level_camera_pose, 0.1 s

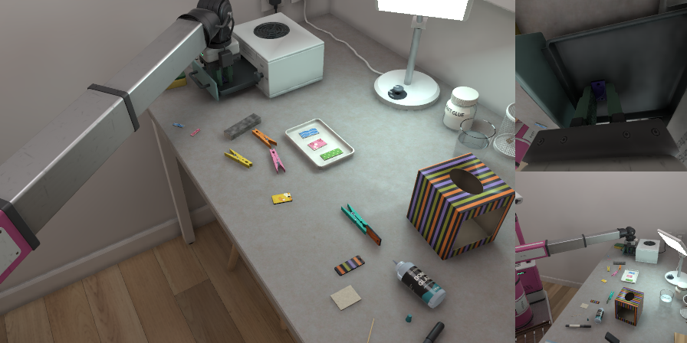R -131 658 1069, 1 100 0, 87 0 49, 19. Camera 690, -4 69 72, 100 6 0
R467665517501600500587500549019

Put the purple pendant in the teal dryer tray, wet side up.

R467665517501600500587500549031
